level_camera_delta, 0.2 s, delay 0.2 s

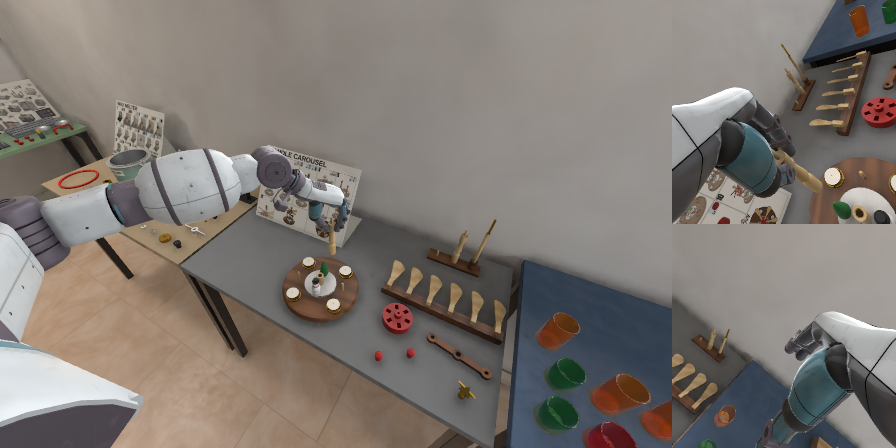R 555 224 297, 0 100 0, 31 0 95, 119, tips 21 -14 152, 30 130 154, 6 130 155. L -14 533 587, 9 99 9, -95 11 -28, 10, tips 22 -42 152, 34 -72 154, 9 -74 154. Base. Head 18 42. Camera 1555, 0 67 74, 100 0 0

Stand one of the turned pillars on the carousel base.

R500500500500500500500t500500500 L410523478498506501490t503471489i497514495m499515493 B500500500
